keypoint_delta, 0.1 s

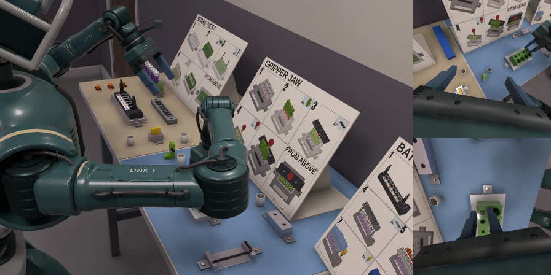R 34 628 935, 0 100 1, -83 1 -56, 24. L -110 472 1230, 59 79 -18, -29 0 -96, 110. Base. Camera 692, 1 46 89, 100 -3 0

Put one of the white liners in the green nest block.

R503484497504498511511502502 L500500500500500500500500500
